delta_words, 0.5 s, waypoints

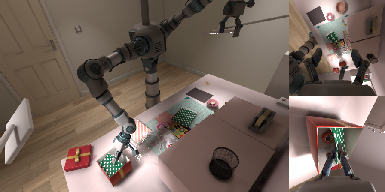R -224 730 412, -45 81 -38, -43 -56 -70, 4. L 404 225 772, 0 100 0, 29 0 -96, 85. Base. Camera 817, -5 60 80, 100 9 0

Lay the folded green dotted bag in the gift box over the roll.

R left 3 down 4 near 2 tipaway 1 cw 1 tipright 3 open 3 L right 0 B500500500
